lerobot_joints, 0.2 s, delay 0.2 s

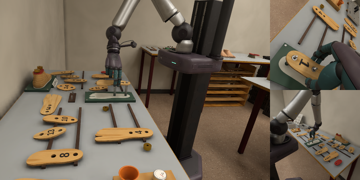R joints 37 44 34 113 21 27 -105, 457 39 86, -1 -7 -100, 27 96 -7, 40, tips 15 18 124, 24 73 125, 6 74 125, -10 42 56, -22 42 51. Torso joints 697. Base. Camera 798 830 378, -46 -81 -35, -88 46 10
{"j1.pos": 37.0, "j2.pos": 44.0, "j3.pos": 34.4, "j4.pos": 112.7, "j5.pos": 21.4, "j6.pos": 27.0, "j7.pos": -104.6, "grip.pos": 42, "thumb_x.pos": 15.4, "thumb_y.pos": 18.1, "thumb_z.pos": 124.1, "index_x.pos": 23.7, "index_y.pos": 73.3, "index_z.pos": 125.4, "middle_x.pos": 6.5, "middle_y.pos": 73.6, "middle_z.pos": 125.4, "ring_x.pos": -10.5, "ring_y.pos": 42.2, "ring_z.pos": 56.2, "little_x.pos": -22.1, "little_y.pos": 41.9, "little_z.pos": 50.7, "t1.pos": 696.6, "forward.pos": 0.0, "left.pos": 0.0, "turn_left.pos": 0.0}

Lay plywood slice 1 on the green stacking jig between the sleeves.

{"j1.pos": 41.1, "j2.pos": 46.6, "j3.pos": 37.1, "j4.pos": 112.8, "j5.pos": 23.0, "j6.pos": 27.1, "j7.pos": -108.9, "grip.pos": 27, "thumb_x.pos": 16.9, "thumb_y.pos": 35.6, "thumb_z.pos": 120.4, "index_x.pos": 22.9, "index_y.pos": 64.3, "index_z.pos": 123.9, "middle_x.pos": 6.1, "middle_y.pos": 65.4, "middle_z.pos": 123.1, "ring_x.pos": -10.2, "ring_y.pos": 42.0, "ring_z.pos": 56.5, "little_x.pos": -21.6, "little_y.pos": 41.5, "little_z.pos": 50.9, "t1.pos": 696.5, "forward.pos": 0.0, "left.pos": 0.0, "turn_left.pos": 0.0}
